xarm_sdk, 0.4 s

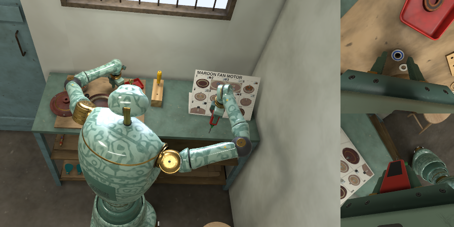R 479 -298 297, 1 0 -100, -96 -28 -1, 42. L 521 390 51, 0 0 -100, -26 -97 0, 50. Base. Camera -551 -440 1547, 58 23 -79, 49 -86 11
right.set_servo_cartesian([479.3, -298.1, 296.8, -179.7, 0.1, -73.6])
right.set_gripper_position(323)
left.set_servo_cartesian([521.4, 390.1, 51.4, -179.9, 0.0, -15.0])
left.set_gripper_position(386)
base.move(0.0, 0.0, 0.0)

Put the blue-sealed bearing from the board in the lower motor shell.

right.set_servo_cartesian([479.1, -297.8, 297.9, -179.6, 0.1, -73.6])
right.set_gripper_position(247)
left.set_servo_cartesian([520.5, 388.0, 38.9, -179.9, 0.0, -15.0])
